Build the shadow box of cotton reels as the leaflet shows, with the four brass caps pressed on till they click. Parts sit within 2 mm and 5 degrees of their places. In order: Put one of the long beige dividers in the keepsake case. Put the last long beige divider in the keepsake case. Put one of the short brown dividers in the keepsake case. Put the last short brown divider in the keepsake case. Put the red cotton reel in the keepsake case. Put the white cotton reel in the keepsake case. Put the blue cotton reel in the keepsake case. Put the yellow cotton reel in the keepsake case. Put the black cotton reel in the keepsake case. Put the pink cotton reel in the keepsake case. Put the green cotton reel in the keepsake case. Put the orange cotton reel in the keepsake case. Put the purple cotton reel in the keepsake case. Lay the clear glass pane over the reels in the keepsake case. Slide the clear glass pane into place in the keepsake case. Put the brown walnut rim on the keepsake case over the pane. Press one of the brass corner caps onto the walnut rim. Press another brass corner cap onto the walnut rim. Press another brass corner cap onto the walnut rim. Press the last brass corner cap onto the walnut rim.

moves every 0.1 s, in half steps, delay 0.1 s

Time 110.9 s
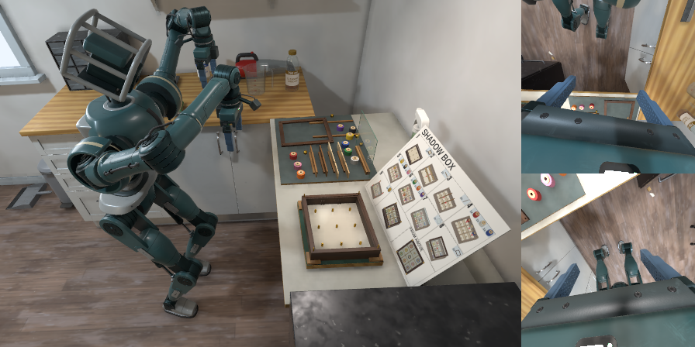C542 R471649462500600500483500401110e436611397 L447627526500600501518499598110e412592590

hold
R500494500 L500494500
R500480500e500482500 L500480500e500482500
R500464500e500464500 L500464500e500464500
R500454500e500456500 L500454500e500456500
R500452500e500456502 L500452500e498456498
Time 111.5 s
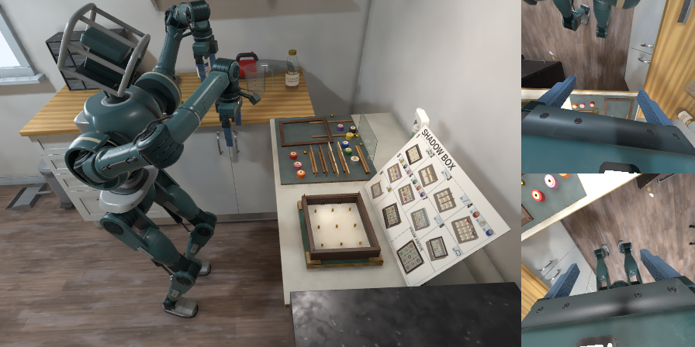C542 R471643462500600500483500401110e436607397 L447621526500600501518499598110e412588590

R500456500e500458502 L500456500e500458498
R500466500e500462498 L500466500e500462502
R500480500e502470496 L500480500e502470504
hold
hold
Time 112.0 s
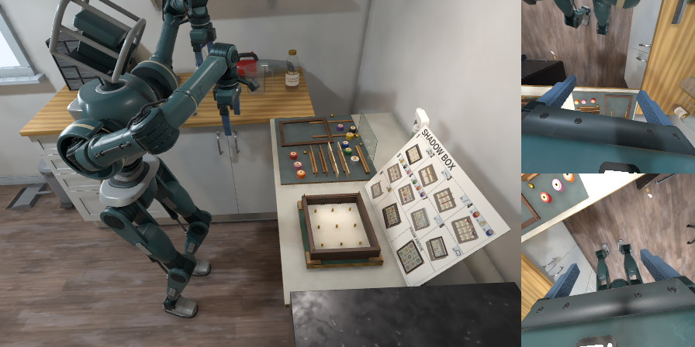C542 R471634462500600500483501401110e436596397 L447612526500600501518499598110e412577590

hold
hold
hold
B502499500
B509496500
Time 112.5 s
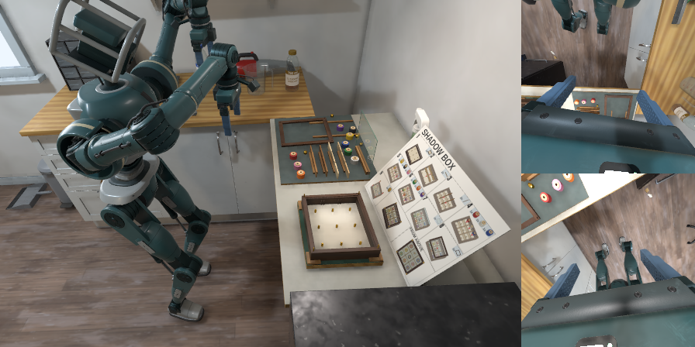C542 R471634462500600500483500401110e436596397 L447612526500600501518499598110e412577590

B518491500
L504500496 B528486500
B536482500
B544478500
B550475500
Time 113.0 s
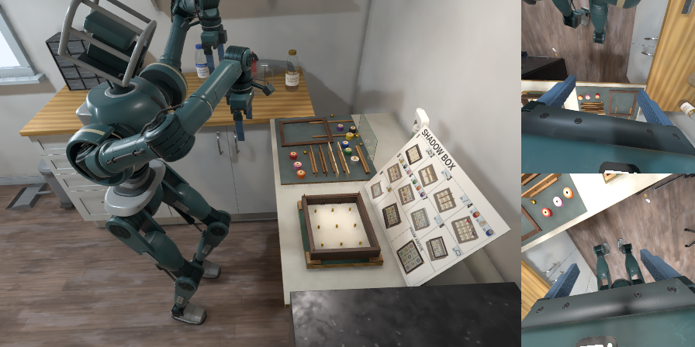C542 R482634454501600500483500401110e446596389 L457612519500600501518499598110e423577582

B554473500
B557471500
B558471500
B559471500
B556471499
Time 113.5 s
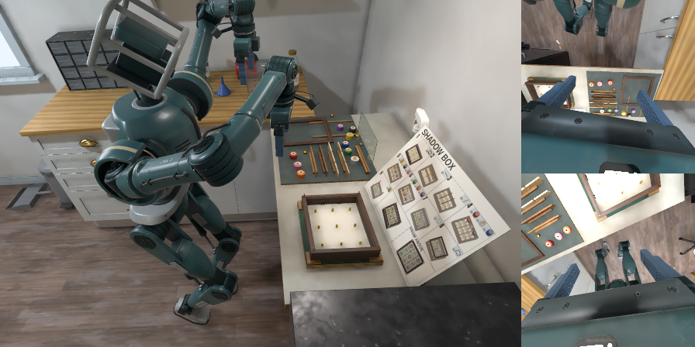C542 R512634431500600500483501401110e473596369 L487612496500600501518499598110e450577562

B554472499
B549475500
B543479500
B536483500
B528486500
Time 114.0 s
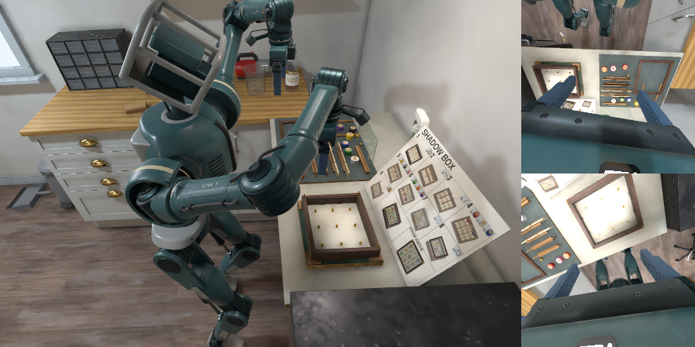C542 R537634413500600501483501401110e499596350 L512612477500600501518499598110e476577542

B518491500
B509495500
hold
hold
hold
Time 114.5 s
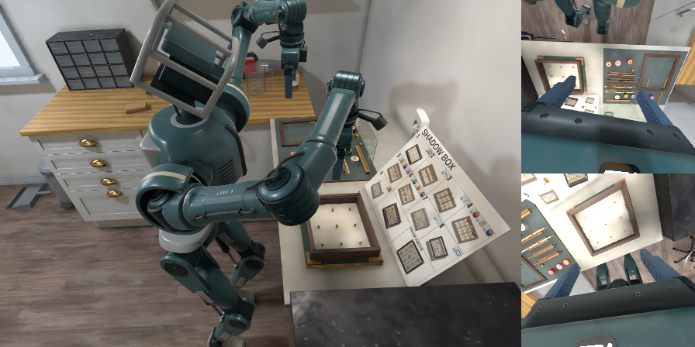C542 R542634408500600500483501401110e507596343 L518612473500600501518499598110e484577536

hold
hold
E509506
E530519
E551532
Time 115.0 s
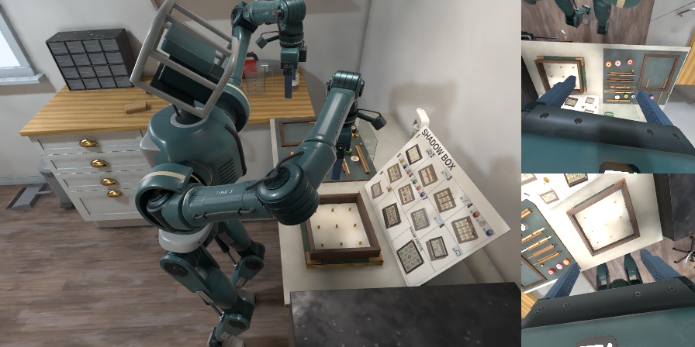C542 R542634408500600500483500401110e507596344 L518612473500600501518499598110e484577537

E557536
E542527
hold
hold
hold
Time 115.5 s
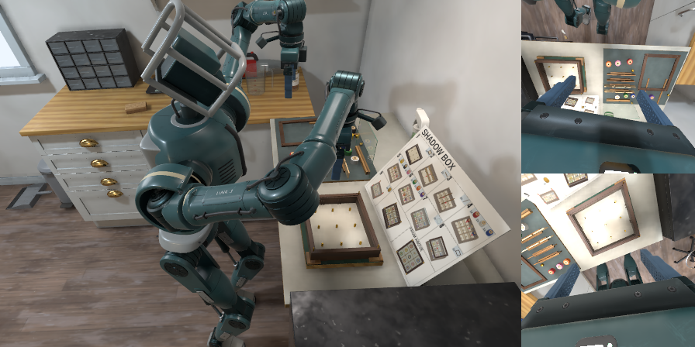C542 R542634408500600500483500401110e507596344 L518612473500600501518499598110e484577536

hold
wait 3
L501500502500498500500
L503500505500496500500
L507500512499490498500
L511500520497484497500e486508513
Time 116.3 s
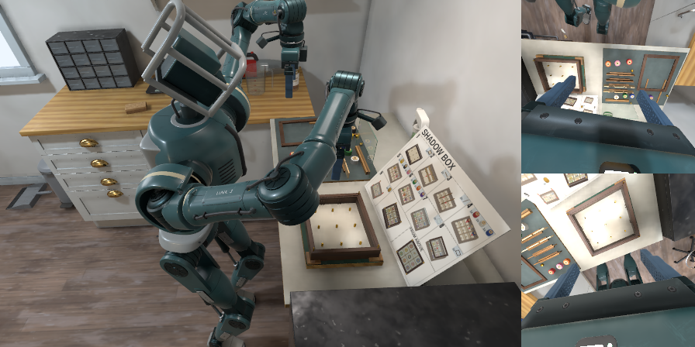C542 R543634408500600500483500401110e507596344 L518612474500600501516499599110e484577537

L513502529497480497500e481510515
L515502534497474497500e480514519
L518504540495470496500e477518523
L520506547493466494500e473522528
L520508554493462496500e473528530
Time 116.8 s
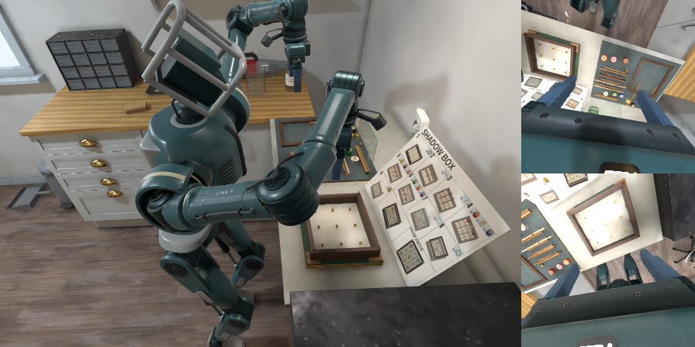C542 R543634408500600501483501401110e507596344 L523613483504600497491504600110e479581542

L519512557492458498500e475532528
L520518560490456497500e475538530
L520524560490456499500e475540530
L520530562487454501500e479548531
L518536559487454502500e483554530
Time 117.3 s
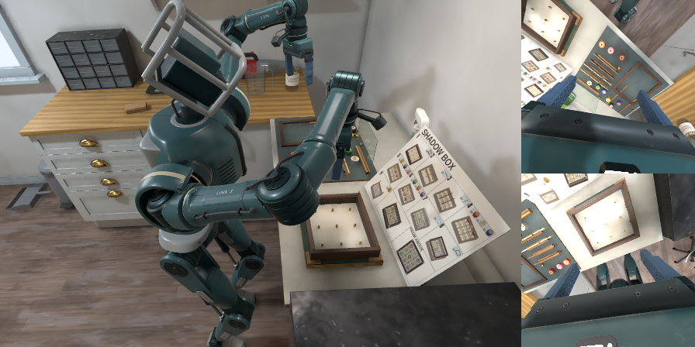C542 R542634408500600501483501401110e507596344 L528618499509599490452513587110e472591550

L518544555488454505500e488556528
L520550547488456507500e493556523
L520556539487458509500e500560521
L522560531488460511500e507560519
L523564521488462511500e515562515
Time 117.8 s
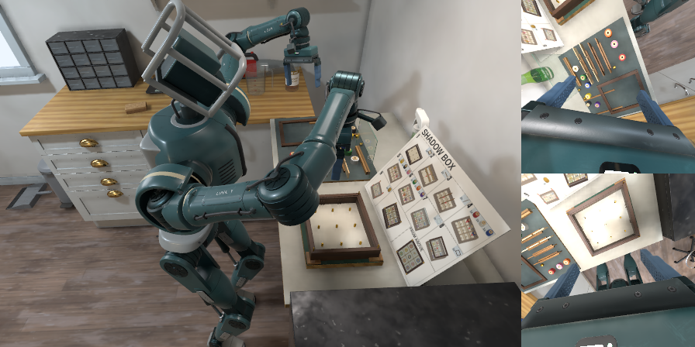C542 R542634408500600500483501401110e507596344 L533632512509598480420519557110e469607558

L524566511490466514500e520556510
L525566501494470515500e527552506
L526564491496472513500e534552504
L526560482499476512500e540548499
L526556476501478513500
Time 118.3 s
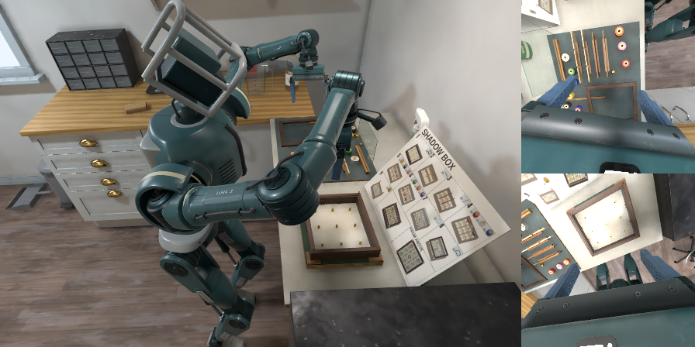C542 R543634408500600500483501401110e507596344 L539648514504597475406512531110e475623560

L525554472505480512500e546536490
Re500496500 L526546468507484510500e547526488
L524542465508486509500e548520487
L524538465511486505500e548514485
L521534469512488503500e544506485
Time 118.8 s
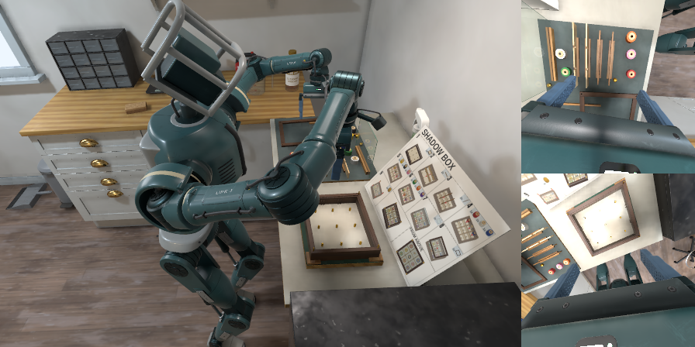C542 R542634408500600500483500401110e507595344 L546661506499598479401501514110e488632557

L519526470512490501500e540500484
L518520474512490501500e538498484
L515518477512492501500e536494483
L514516481513492499500e529492487
L513512485511494497500e524492488
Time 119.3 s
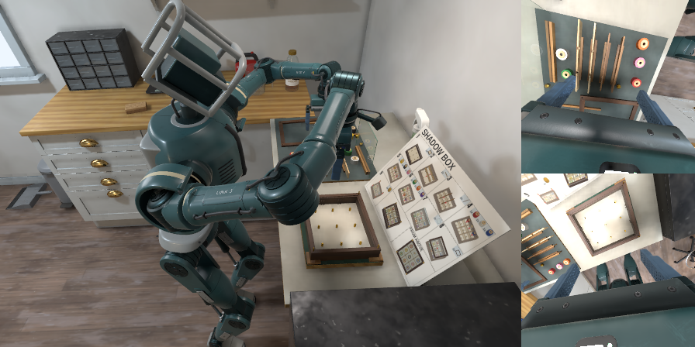C542 R543634408500600500483500401110e507595344 L552669498497600491400498504110e499632552

L510508488509496498500e520494489
L507506490509496498500e519496491
L506504493507496498500e514496494
L504502495e509496496
Le502498499
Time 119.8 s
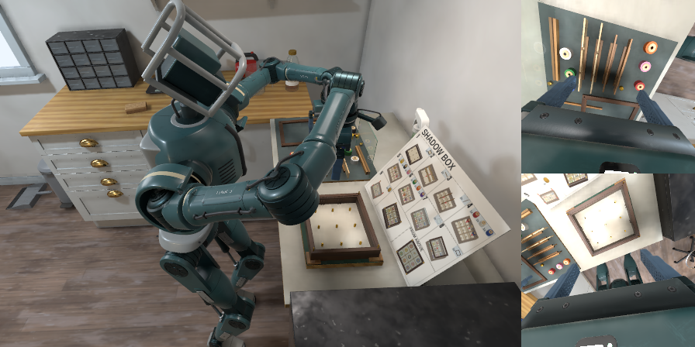C542 R543634408500600500483500401110e507595344 L554671495500600500400500499110e505630549

L500500500500500500500
hold
L502500501
hold
R499500498 L500498500
R495500490 L498488499
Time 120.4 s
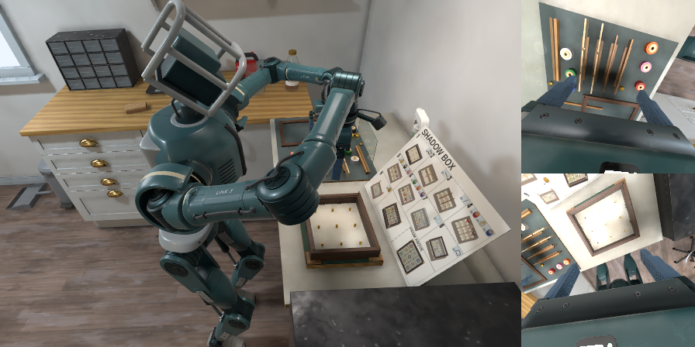C542 R542634408500600500483500401110e507595344 L555671495500600500400500499110e505630549

R486500475 L504476499
R477500456 L519466499
R468500439 L533472501
R459500424 L543506502
R454500414 L541542503502498499460
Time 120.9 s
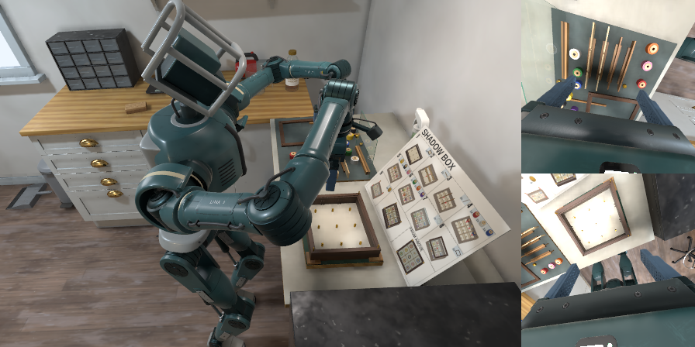C542 R536634397501600501483501401110e502597334 L560665495500600500400500499110e508629547

R451500411 L524566503502498499460
R451500411e435516427 L508574500500500500460
R451500411e428516432 L502576501500500500460
R452498412e421510440 L502572501501500498460e495512503
R453500410e416512445 L500566500501500498460
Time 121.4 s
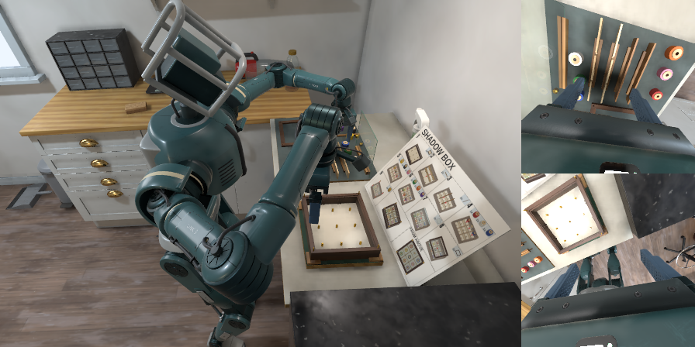C542 R523634372501600501483501401110e486601313 L564684495499600501400499498078e510634546

R452500412e419522450 L500550500500500500460
R451500411 L500534500500500500460
R452500412 L500520500500500500463
R452498412
R456498415e426532477
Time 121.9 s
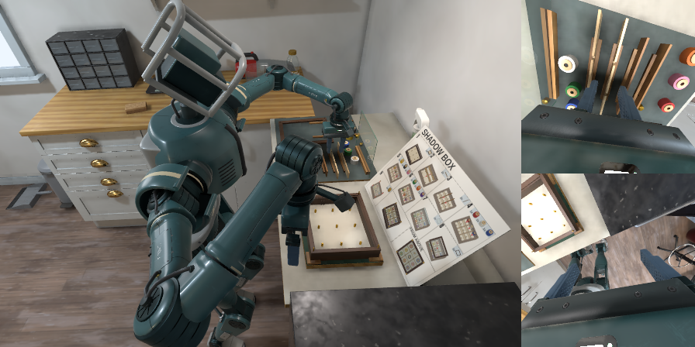C542 R510634347501600501483501401110e463609299 L564694495500600501400500498033e510636546

R461500426e429518486
R467500441e436508492 L500500500
R472500446e440500498
R476498452e448498500
R481498459e458496502
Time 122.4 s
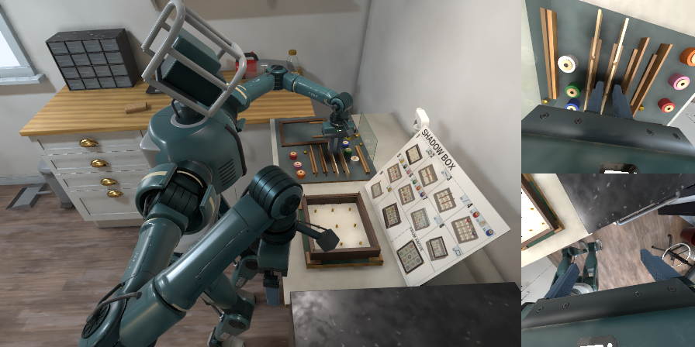C542 R500634329501600501483501401110e443614295 L564694495500600501400500498019e510636546

R485500471e470498502
R490500483500500500500e485500502
Re491498502
hold
hold
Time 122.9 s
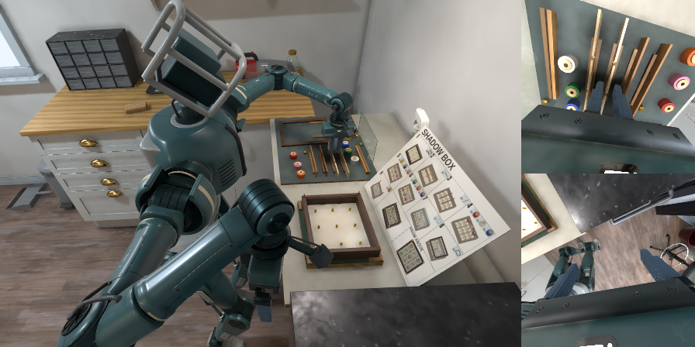C542 R498634323501600501483501401110e436614295 L564694495500600501400500498019e510636546

hold
L497508495
L496518493498502499500
L497530495
L498536499
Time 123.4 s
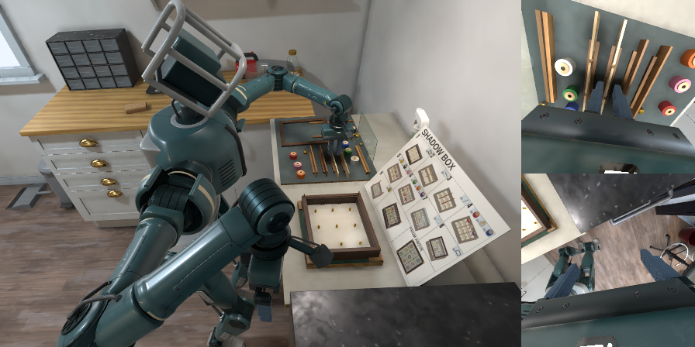C542 R498634323501600501483501401110e436614296 L564696494500600501400500499019e510637546

L500532500
L500522500
hold
hold
L500500500501500498482
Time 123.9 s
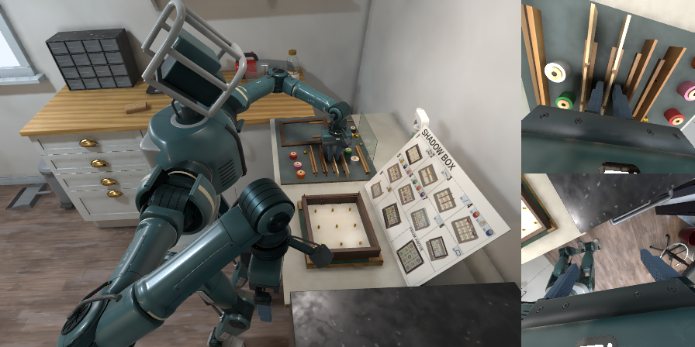C542 R498634323501600500483501401110e436614296 L564703494500600500400500499019e510639545

hold
hold
hold
hold
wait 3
L500490500
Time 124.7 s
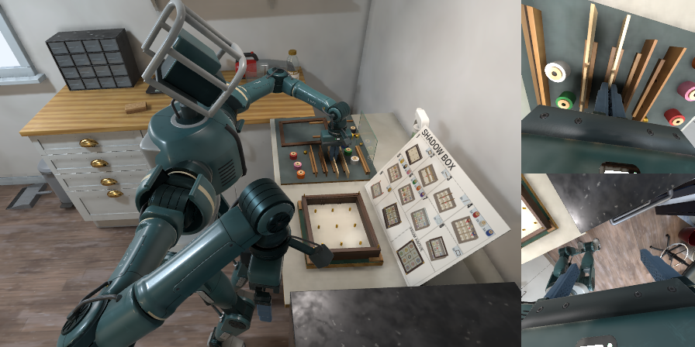C542 R498634323501600500483501401110e436614296 L563703494501600500400501499003e509639546

L500476500
L499456498
L500436492
L499424475
L497424453499500502500
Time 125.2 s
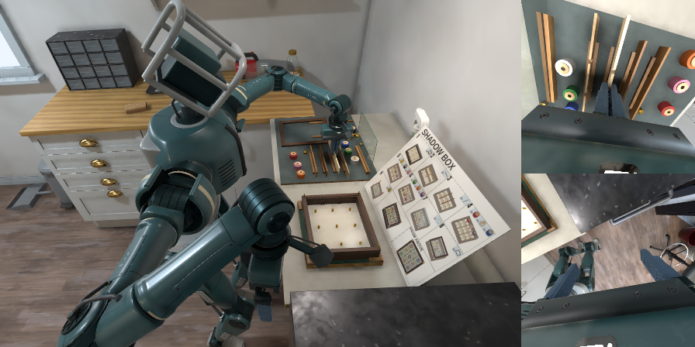C542 R498634323501600500483501401110e436614296 L564694493501600500400501499003e509637546

L495442430
L494466413e551486454
L493484402
L495494401
L494500398500500500500
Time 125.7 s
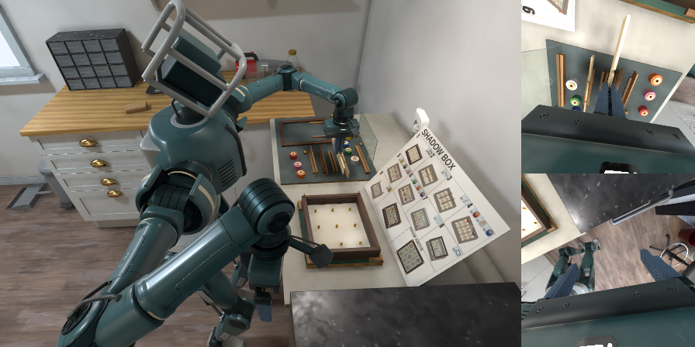C542 R498634323501600500483501401110e436614296 L562681476500600500400500499003e521633536

L494502398
L494502398
L495500401
L493500402
L493500400
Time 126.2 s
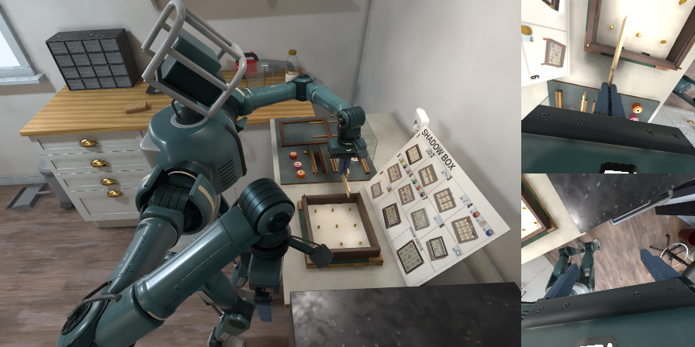C542 R498634323501600500483501401110e436614296 L561681445500600501400500499003e534634515

L493500400
L494500398
L493504407
L495508417
L497518437
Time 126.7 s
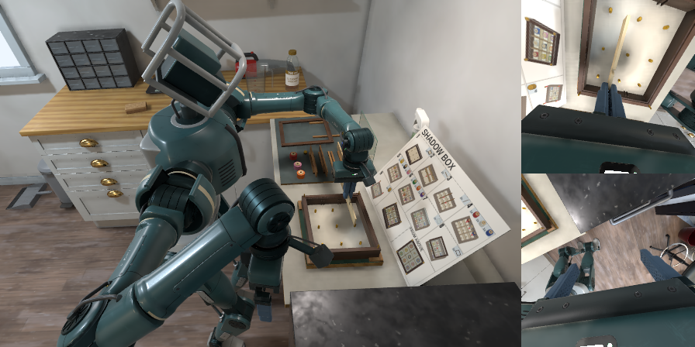C542 R498634323501600500483501401110e436614296 L559681418500600501400500499003e541634490

L499528460
L499528481
L499520496
L500510500
L499502502501500498500
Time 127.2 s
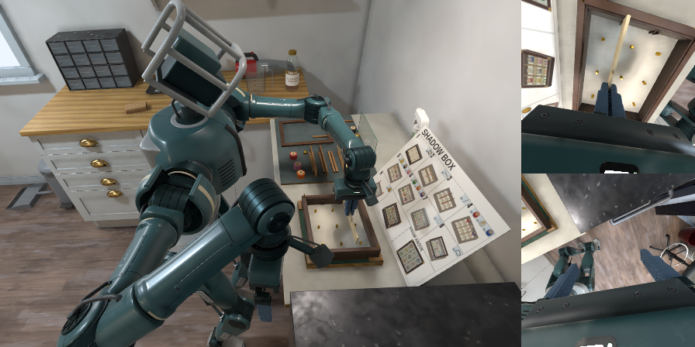C542 R498634323501600500483501401110e436614296 L558687408500600500400500499003e541636481

hold
hold
hold
L501504496498500501500
L500510494495500503500
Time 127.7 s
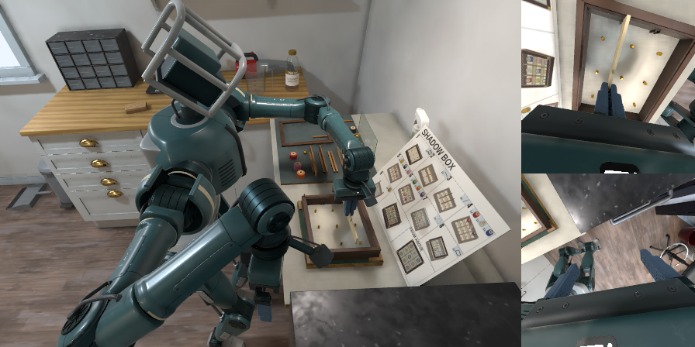C542 R498634323501600500483501401110e436614296 L558687408501600501400501499003e541636481

L497512495
L499512498498500501500
L500508500
L501504504
L499502502502500501500
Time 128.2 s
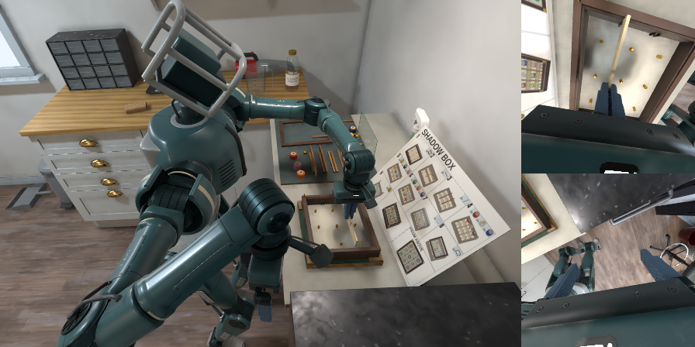C542 R498634323501600501483501401110e436614296 L558690407499600498400499499003e540638481

L500504500504500499500
hold
L500502500
hold
hold
L500500500502500501500
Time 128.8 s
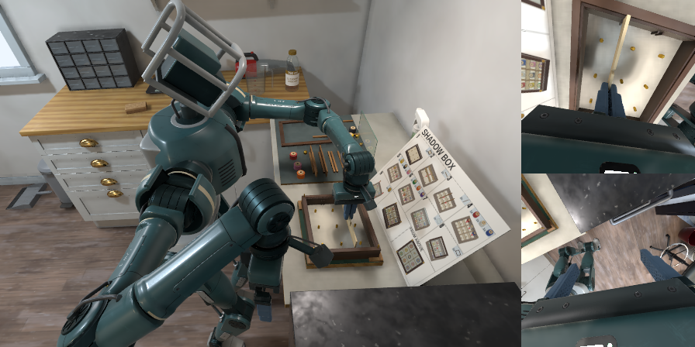C542 R498634323501600500483501401110e436614296 L558691407500600500400500499003e540638481

hold
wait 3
L500502500
L500506500
L500508500
L502506499
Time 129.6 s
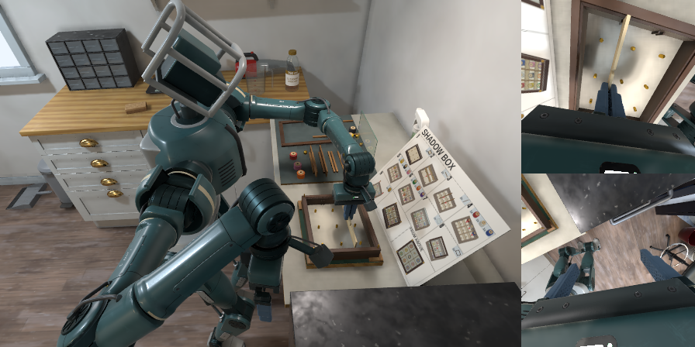C542 R498634323501600500483501401110e436614296 L558691407500600500400500499003e540638480

L502504499
L498504499
hold
L496504501
hold
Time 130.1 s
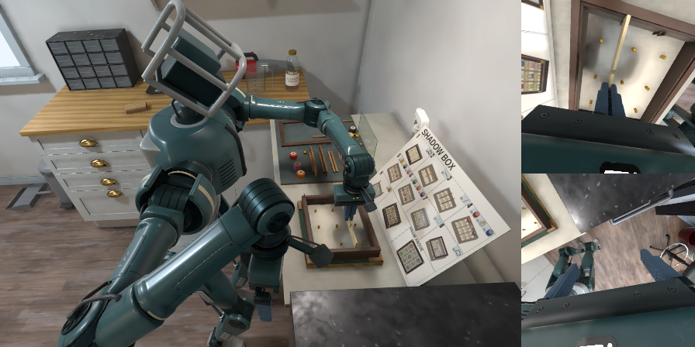C542 R498634323501600500483501401110e436614296 L558692407500600500400500499003e540639480

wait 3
L498506499
hold
L500506500
hold
hold
L498504499
L498502499
L496502499
hold
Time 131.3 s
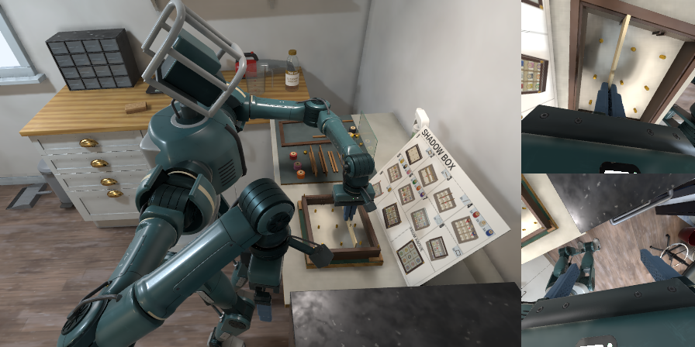C542 R498634323501600500483501401110e436614296 L558692407500600500400500499003e540639480

L498502501
L498504501
L500502500
hold
L502500501
hold
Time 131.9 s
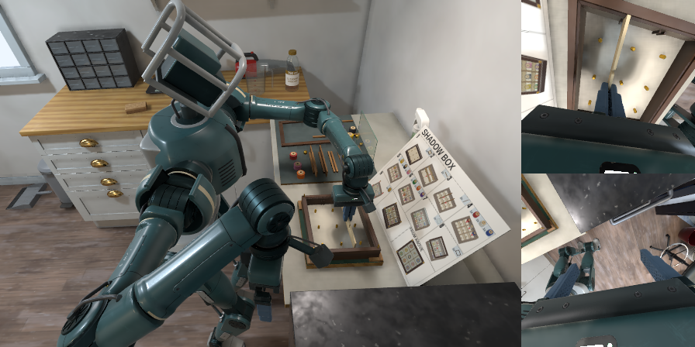C542 R498634323501600500483501401110e436614296 L558692407500600501400500499003e540639480

hold
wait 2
L500508500
L500514500
L500518500
L500520500
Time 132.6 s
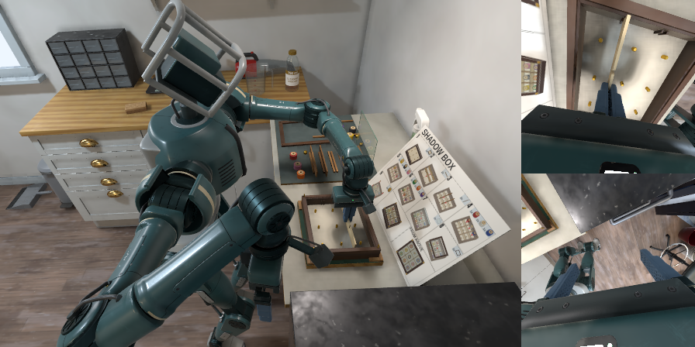C542 R498634323501600500483501401110e436614296 L558694407500600500400500499003e540640480

L500518500
L502514499
L502508499
hold
hold
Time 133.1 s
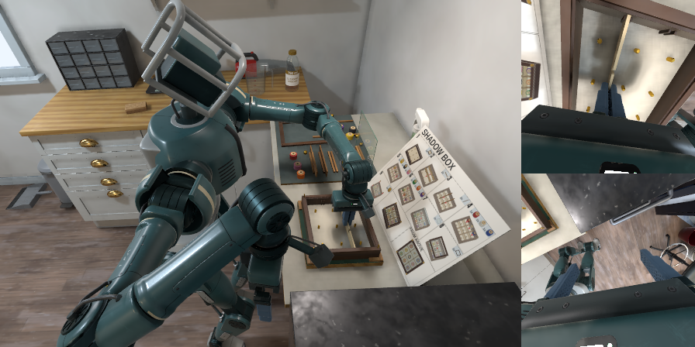C542 R497634323501600500483501401110e436614296 L558698407499600500400499499003e540642480

L500502500500500500513
hold
hold
hold
L500498500
L500488500
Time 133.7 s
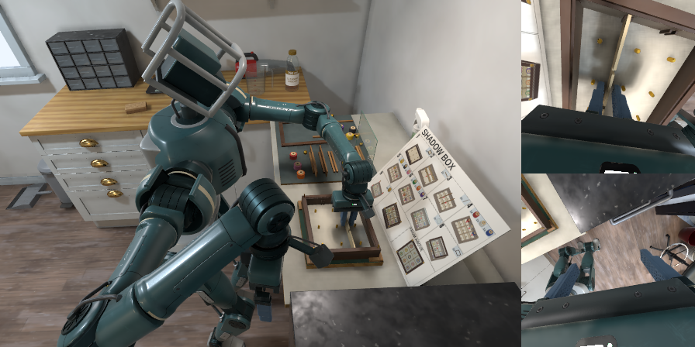C542 R498634323501600501483501401110e436614296 L558698407499600500400499499016e540642480

L499476502
L500462515
L499452531
L496462563
L494480592
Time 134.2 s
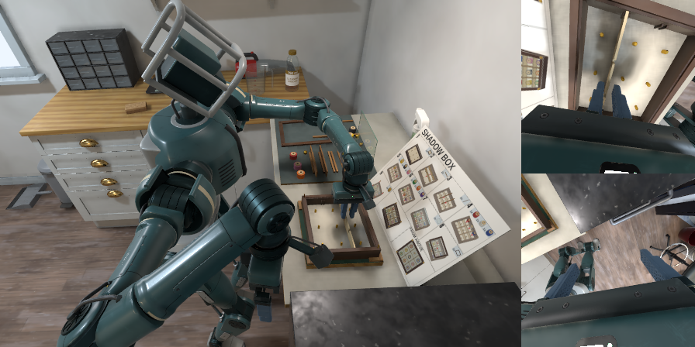C542 R498634323501600501483501401110e436614296 L558690411500600500400500499016e541638483

L495494605
L496498607500500500503
L501500606
L507500608
L513502606
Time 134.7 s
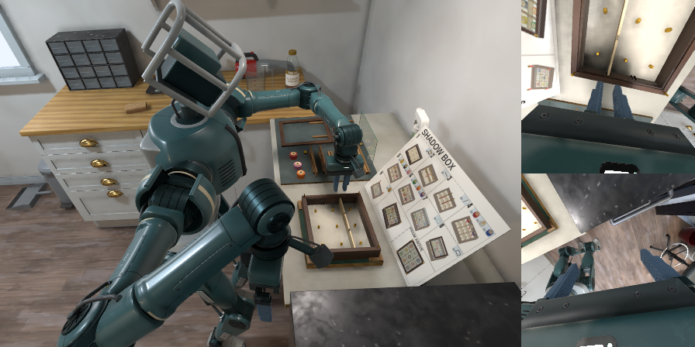C542 R498634323501600501483501401110e436614296 L557688435500600500400500499019e536637510

L520502604
L525500603
L529500602e457488563
L536500600
R500502500 L540500599
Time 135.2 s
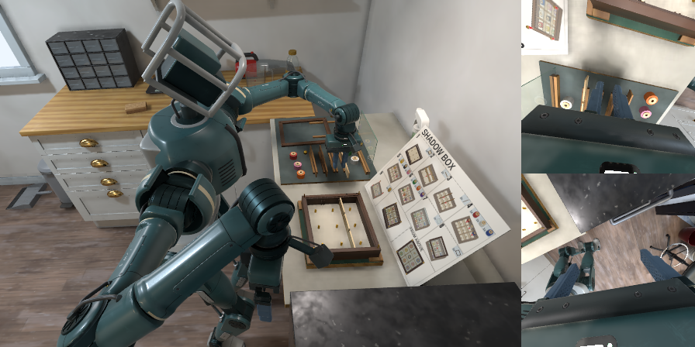C542 R498634323501600501483501401110e436614295 L562688464500600500400500499019e524636532

L539504596
L535508587
L528518568
L519528543
L509528521
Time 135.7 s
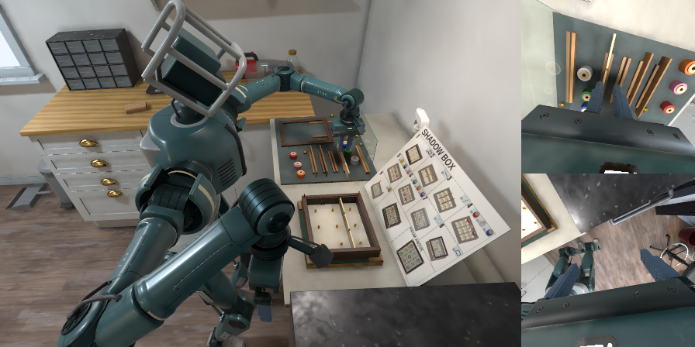C542 R498634323501600500483501401110e436614295 L572690492500600500400500499019e516636541

L503522505
L500510500
hold
L500500500
hold
hold
